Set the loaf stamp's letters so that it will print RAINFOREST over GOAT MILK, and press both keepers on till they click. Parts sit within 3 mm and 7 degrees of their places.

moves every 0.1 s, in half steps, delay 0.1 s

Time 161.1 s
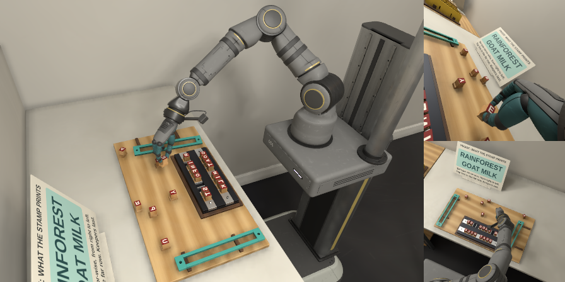C539 R473658429497599488450488414006t513526604i513551605m506538553e544584498

R542500476501390493500
R542502476504388493500
R544502475505388494500
R545502473510388495500
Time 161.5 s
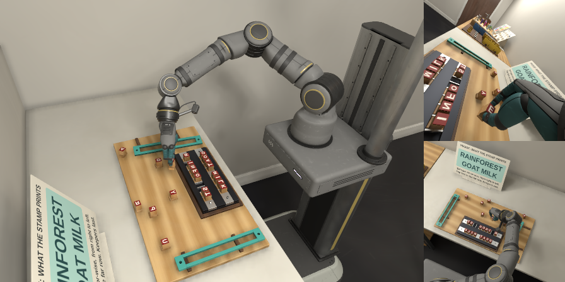C539 R480657426507599490507490401006t513526604i513551605m506538553e535595494

R545502473511390496500
R546502471511390499500
R548502473511390499500
R548500473511390502500
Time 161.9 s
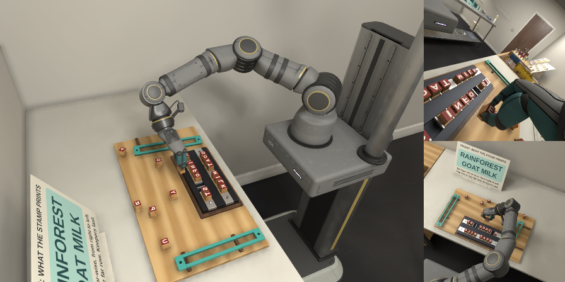C539 R486658422510600499556494417006t513526604i513551605m506538553e529599483

R549500474512390505500
R549500474510390506500
R549500474509390508500e498496432
R549500474508390509500
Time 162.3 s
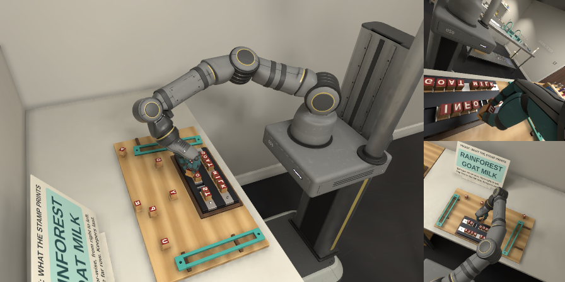C539 R494658418502599510596501471006t513526604i513551605m506538553e526600466

R548500476506392511500
R541504480504408511500
R532508485501428511500
R521508492501456508500
